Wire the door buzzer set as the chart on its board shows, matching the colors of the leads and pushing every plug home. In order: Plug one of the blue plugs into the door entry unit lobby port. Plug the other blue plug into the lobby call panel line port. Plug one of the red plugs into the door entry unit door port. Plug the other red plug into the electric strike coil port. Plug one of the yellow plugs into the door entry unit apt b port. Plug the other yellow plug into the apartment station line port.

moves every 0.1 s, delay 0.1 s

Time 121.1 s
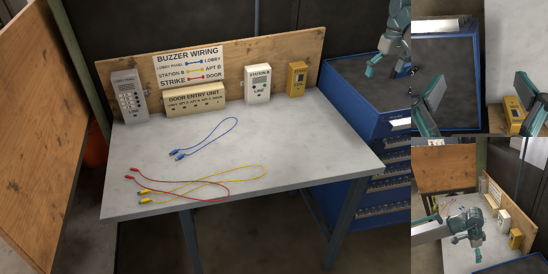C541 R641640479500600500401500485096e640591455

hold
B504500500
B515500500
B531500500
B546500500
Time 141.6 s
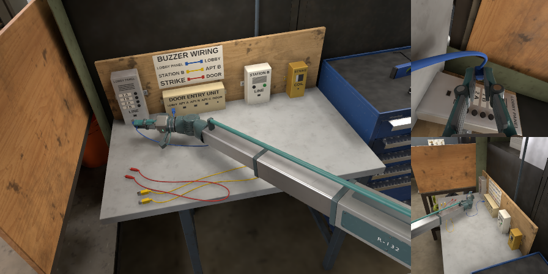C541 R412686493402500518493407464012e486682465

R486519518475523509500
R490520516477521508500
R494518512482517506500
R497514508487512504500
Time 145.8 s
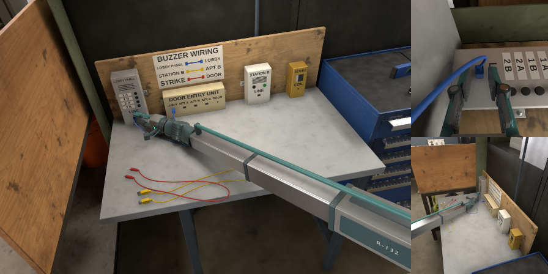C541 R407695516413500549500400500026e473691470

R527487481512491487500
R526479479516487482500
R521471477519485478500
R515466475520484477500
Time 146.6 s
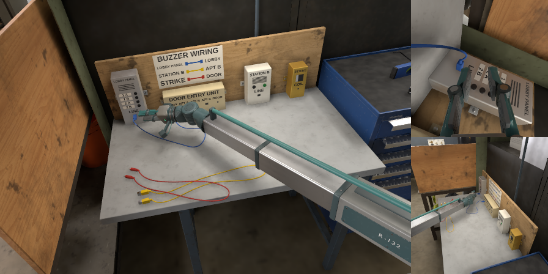C541 R419682500407522529468412465026e488667465

R511492436519485478500
R511496434519485478500
R511499434519485478500
R511501435519484477500
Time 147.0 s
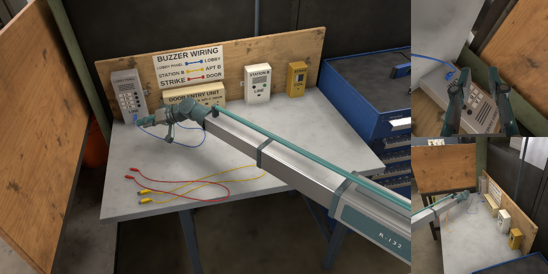C541 R422678480410540520457431442026e490655451

R510504438520484477500
R509506441520484477500
R507510446520484476500
R504513451520484476500
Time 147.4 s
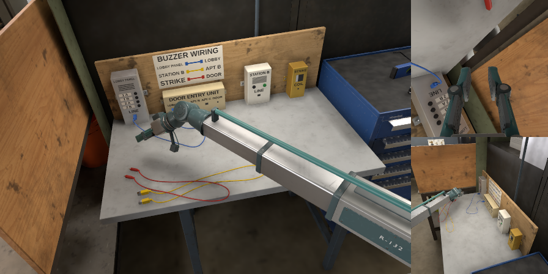C541 R424679460420558516454458422026e488647434

R500518459520484477500
R497523467519485479500
R495523479515488483500
R495519489511491487500
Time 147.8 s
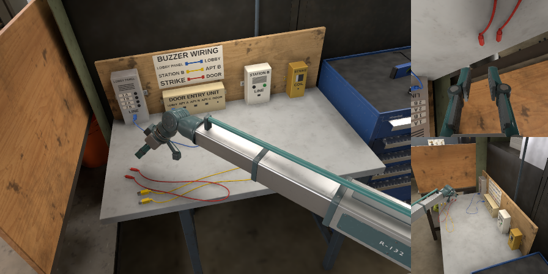C541 R425684446434573517462487408026e482644421

R496511496
hold
hold
hold
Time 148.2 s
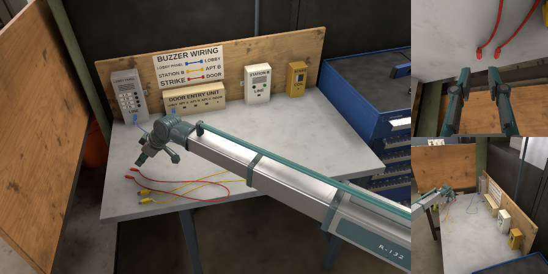C541 R423689443441579519469500405026e477645417

hold
R495507502
R489515504
R483525506
R479530507500501500500
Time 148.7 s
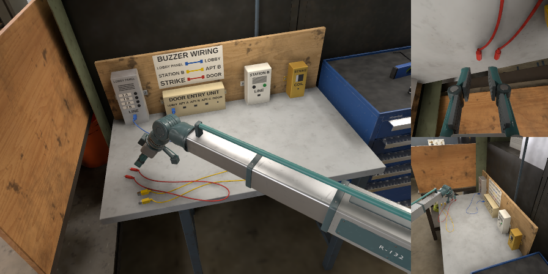C541 R422690444441579519469500405026e476647418

R479529507
R482525506
R486518504
R491513503500500500474
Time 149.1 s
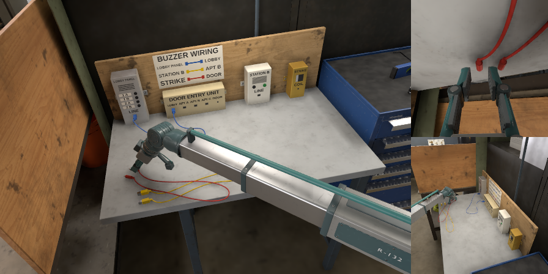C541 R416699446442579520468500405026e469654420

hold
hold
hold
hold
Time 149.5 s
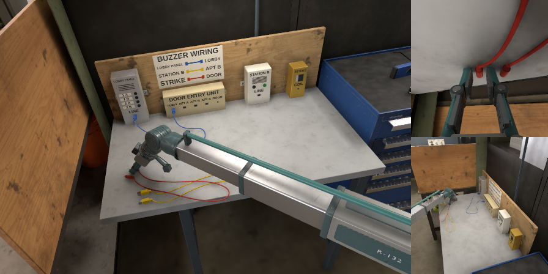C541 R413703447442579520468500405016e467657421

hold
hold
hold
R502492502500502500500
R506482505500505500500
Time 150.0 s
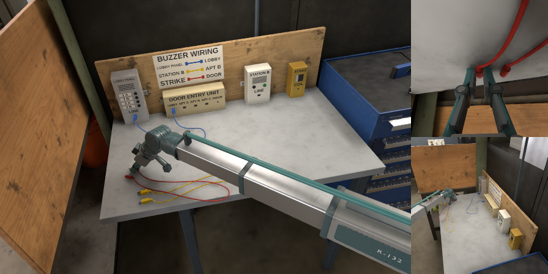C541 R413703447442579520468500405011e467657421

R515468513500511500500
R527459522500517500500
R541462532500521500500
R551469540500523500500
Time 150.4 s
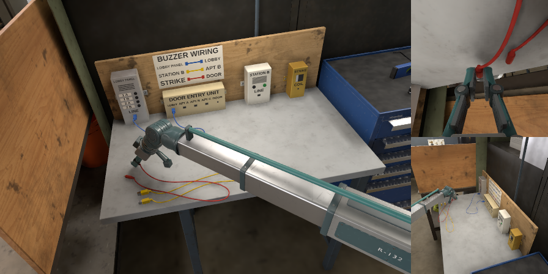C541 R417695450444579525459500409011e470650421

R558480544500522500500
R562487547500521500500
R564492547500520500500
R565495548501519499500
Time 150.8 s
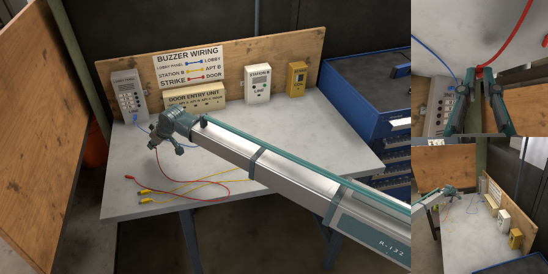C541 R435686463451579537439499421011e482643425

R564497548501518499500
R565498548501517499500
R565499548500517500500
R565500548500517500500
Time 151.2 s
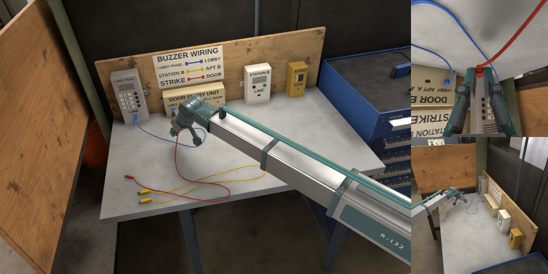C541 R456685477460579547424500435011e496642433

R564501548500518500500
R563503549500520500500
R562505550500521500500
R560507551500522499500
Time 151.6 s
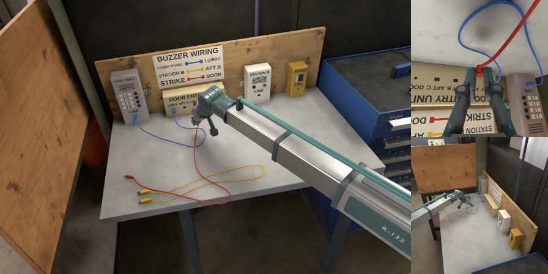C541 R476685492470579554413500451011e510642443

R554511551500523499500
R547514549500522499500
R532515540501518500500
R519514530501513500500
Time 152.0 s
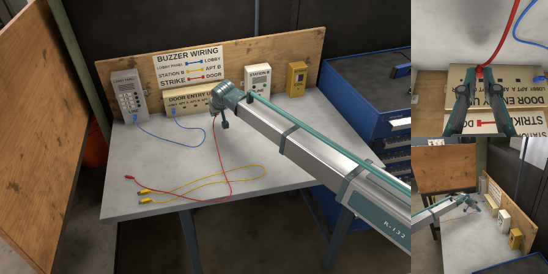C541 R495688508484579559404500474011e518644454

R508509517
R503505508500504500500
hold
hold
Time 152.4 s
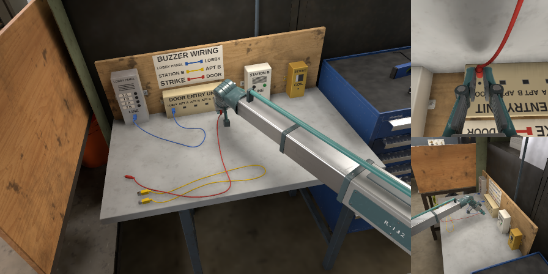C541 R499692515490579561401500485011e519648460

hold
R499499509
R498499518
R496499526
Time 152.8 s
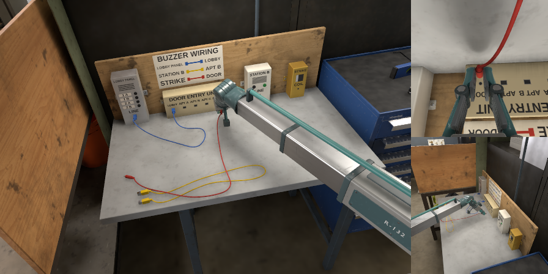C541 R500692517491579561401500485011e519648461

R495500528
R495500525
R496500520
R497500516
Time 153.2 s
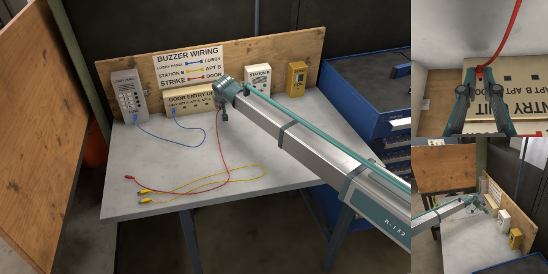C541 R498692525491579561401500485011e518648469

R498499513
R498499512
R498500512
R498500514
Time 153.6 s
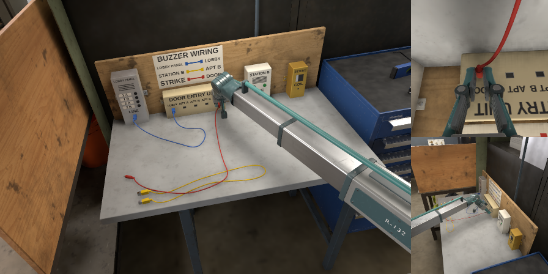C541 R498692529491579560401500485011e517647473

R498500515
R498500514
hold
R499500505
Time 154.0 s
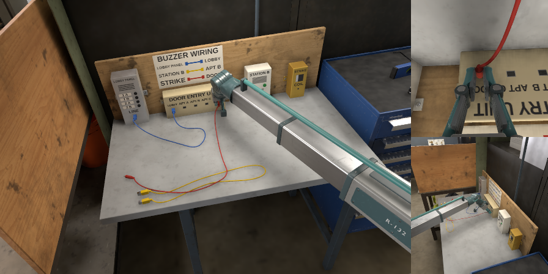C541 R497692531491580559401500485011e516647476

R500500501
R500500500
hold
hold
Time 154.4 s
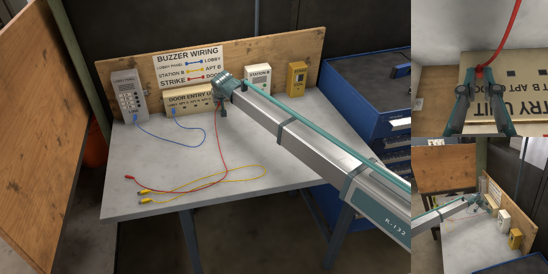C541 R497692531491579560401500485011e516647476

R500500500500500500500
hold
hold
hold
R500500500500500500515
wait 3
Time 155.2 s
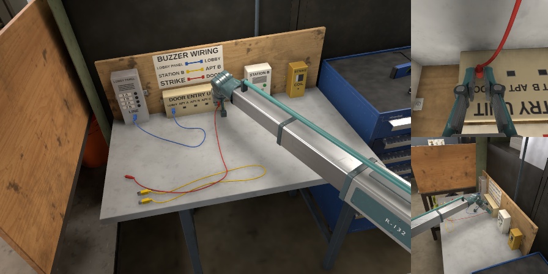C541 R497692531491579560401500485017e516647475

hold
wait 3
R501495497
R502488493501499500500
R502476485501496500500
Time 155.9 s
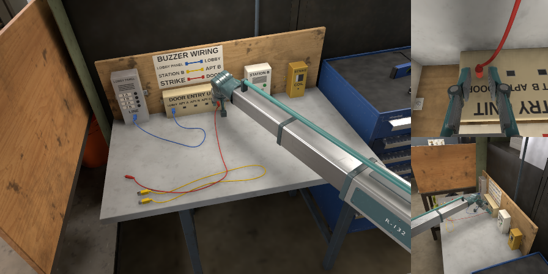C541 R497691530491579560401500485026e516647475

R499467477501492500500
R487468462501486500500
R472476449500481500500
R459486439500478500500
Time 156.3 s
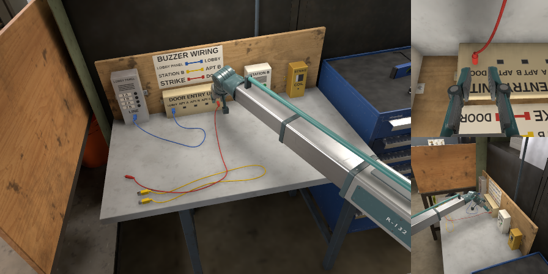C541 R496682522485579560403500476026e518640469

R453492435501478501500
R451496433501479501500
R450498432501480501500
R450498432500481501500
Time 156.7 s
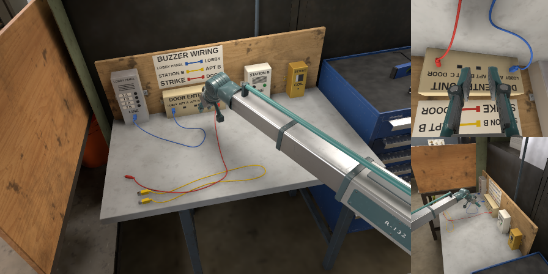C541 R481679502471578555411500454026e514637453

R450499432500482501500
R450499432500483501500
R450500432500484501500
R450501432500484501500
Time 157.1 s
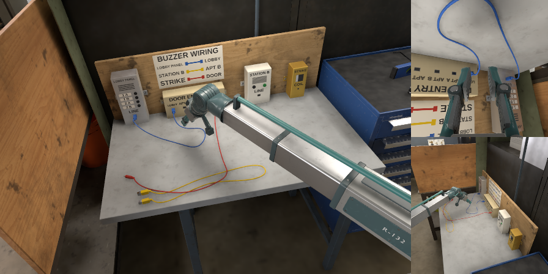C541 R464679481460577549422500437026e505637437

R450502433501483501500
R449504433501482501500
R448505434501481501500
R447507435500480501500
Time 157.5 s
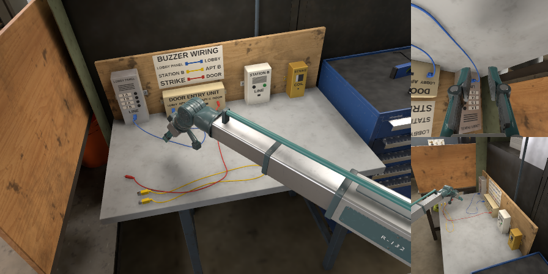C541 R448679460451577542435500424026e496638422

R447510437500478500500
R448515442500478501500
R451520449500478501500
R461521464500482501500
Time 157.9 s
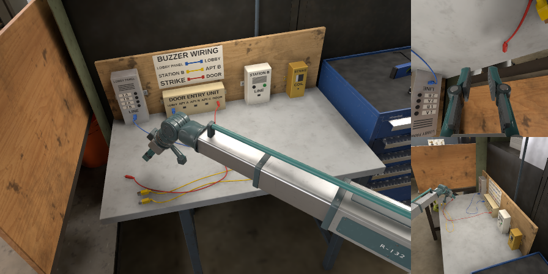C541 R431683441443576530454500411026e485640410

R473519479500487501500
R485514490
R494507496500496500500
hold
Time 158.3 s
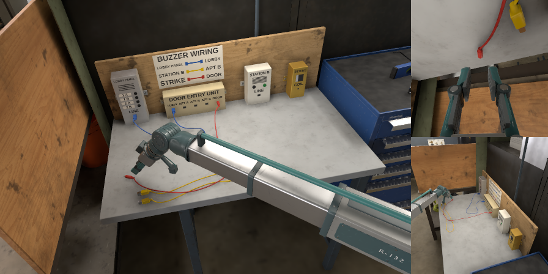C541 R422689433438576521467500406026e478646407

hold
R500500501500500500500
hold
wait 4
R494507503500500499500
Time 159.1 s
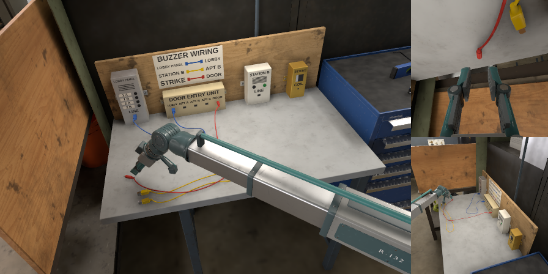C541 R421689433438576521468500405026e477647408

R487515505499500498500
R480524507499500496500
R476529508499500496500
R477529508499500497500
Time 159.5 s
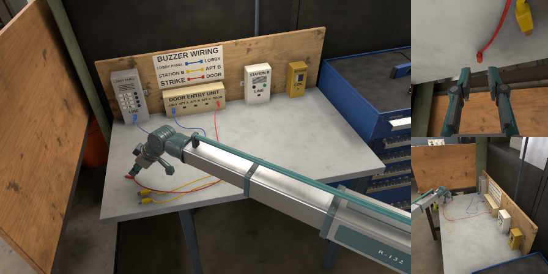C541 R417694435440578520468500405026e474649409

R480525507
R486519505
R491513503500500500474
R495507501
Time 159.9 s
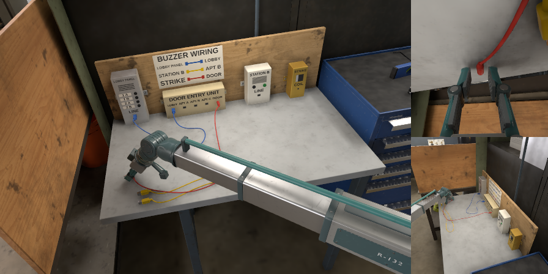C541 R411702437442579520468500405026e466656412

hold
hold
hold
hold
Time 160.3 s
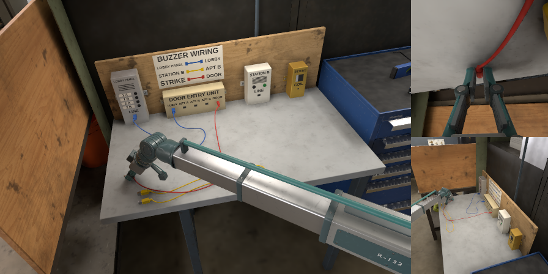C541 R411703437442579520468500405011e465657413

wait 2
R502491502500501500500
R507480505500503500500
R521466512500507500500
R537459519500511500500
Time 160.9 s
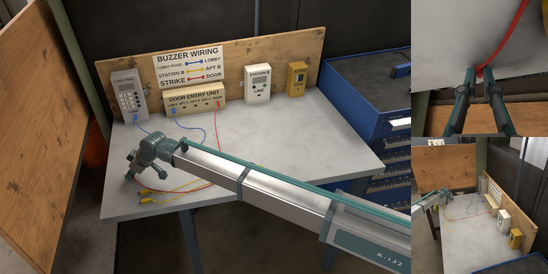C541 R411701438442579520467500406011e465655413

R555464528500514500500
R567473534500515500500
R574484537500515500500
R577490538500515500500
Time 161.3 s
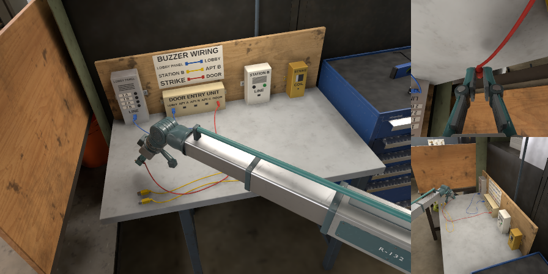C541 R426689445445579528455500411011e477645415

R578493538500514500500
R578495538500514499500
R578496538500513499500
R579497538500512499500
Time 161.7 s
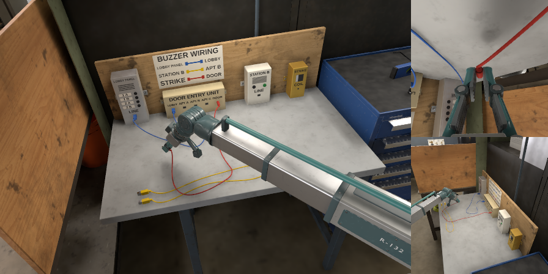C541 R450686457450579536442500419011e498643420

R579498538500512500500
R579498538500511500500
R578499538500511500500
R578499538500510500500
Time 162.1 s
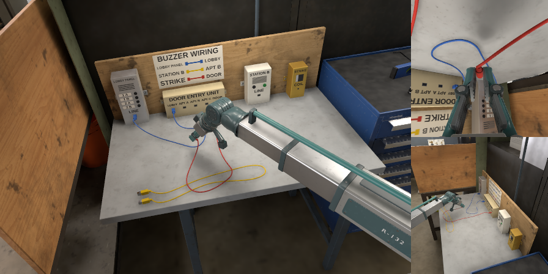C541 R476685468455579542432500427011e518642426

R578499538500510500500
R578499538501510499500
R578499538501510499500
R578500538500511499500
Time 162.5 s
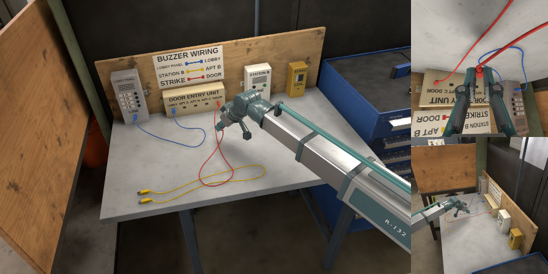C541 R501685480460579546424499435011e538642433

R579500538500511500500
R579501538500511500500
R578501538500511500500
R578502539500512499500
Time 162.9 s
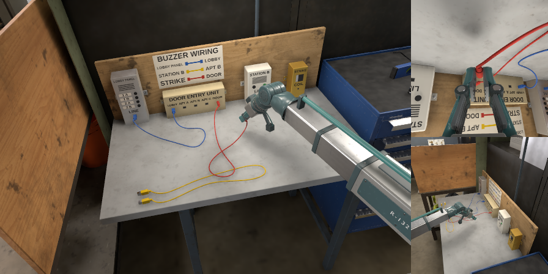C541 R526685491465579551417500444011e557642440

R578502540500512499500
R578502540500513499500
R578503541500513500500
R577504541500514500500
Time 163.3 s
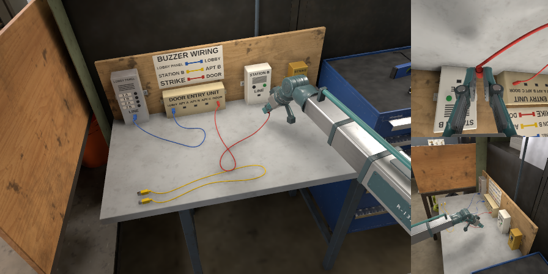C541 R551686503472579555411500455011e575642449

R577505542501515500500
R575507543501515499500
R571509544500515499500
R564512543500514499500
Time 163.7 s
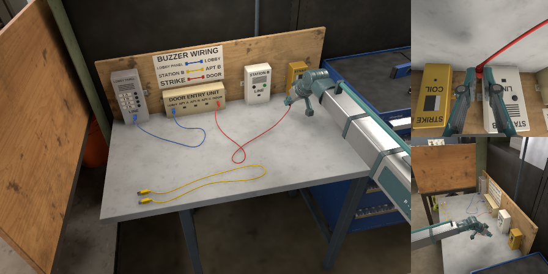C541 R576687516481579559405499470011e592644458

R548513537500512500500
R531513528500509500500
R515508517
R506504508
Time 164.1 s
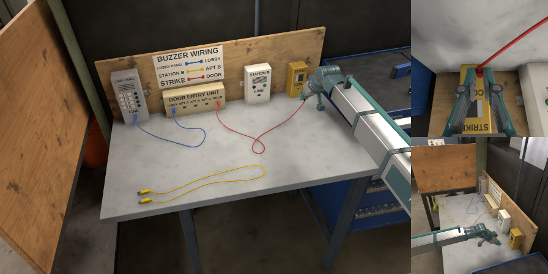C541 R593691528489579560401500483011e603647469

hold
hold
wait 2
R499500509
R498499518
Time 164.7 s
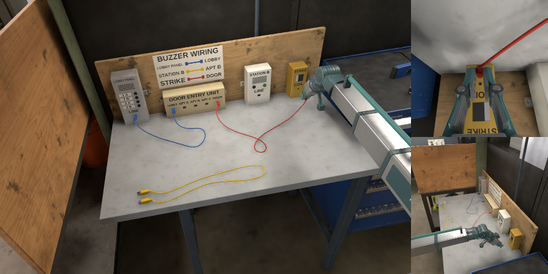C541 R595692530491579561401500485011e603648471

R496499527
R495499529
R495500526
R496500520
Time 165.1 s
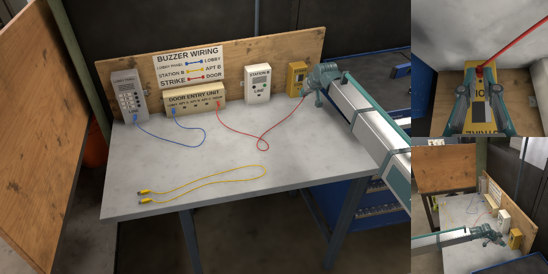C541 R594692537491579560401500485011e603648477

R498500515
R498500512
R498500512
R498500512
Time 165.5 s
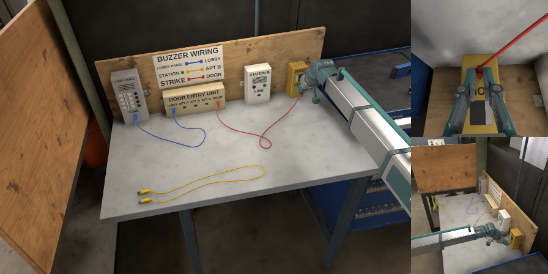C541 R593692542491579561401500485011e602648483

R498500514
R497500516
hold
hold
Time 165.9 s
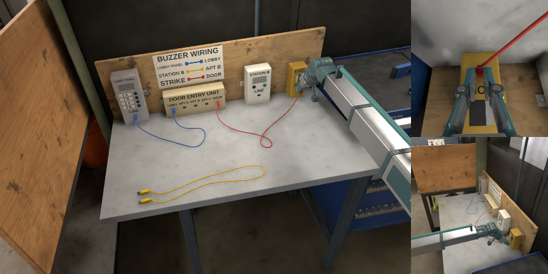C541 R593692545491580560401500485011e601647486

R499500505
R500501502
R500500501
R500500501502500500500
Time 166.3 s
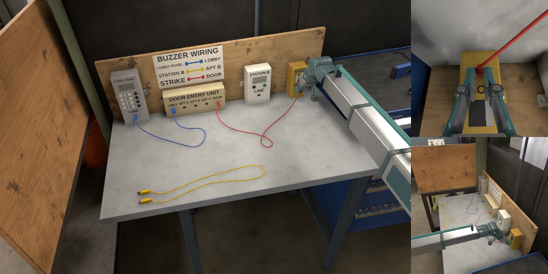C541 R593692545491580559401500485011e601647487

hold
R500500501
hold
hold
R500500501500500500515
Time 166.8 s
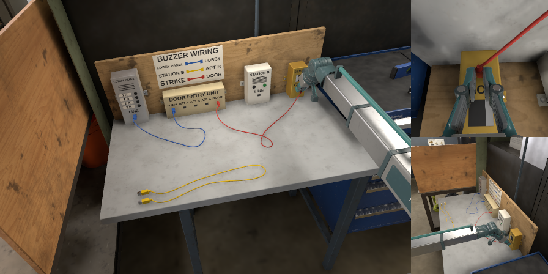C541 R593692545491579560401500485011e601647486

hold
hold
hold
hold
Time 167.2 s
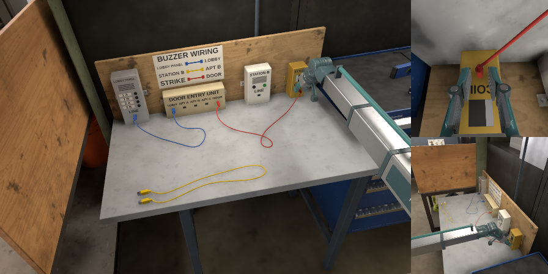C541 R593692546491579560401500485026e601647486

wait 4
R501495496
R501488491
R501476484500496500500
R496467476500491500500
R479469465500485500500
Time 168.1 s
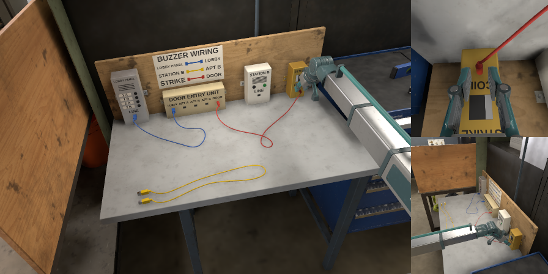C541 R593689543490579560401500484026e602645484

R459478456500480500500
R442487449500477500500
R436493447500476500500
R433496445500477500500
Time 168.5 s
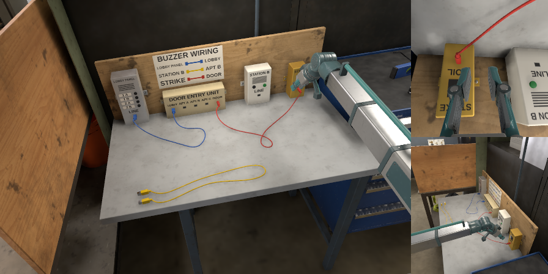C541 R583680531479579558406500466026e598638474

R433497445500477500500
R432498445500478501500
R432498445500479501500
R433499445500480501500
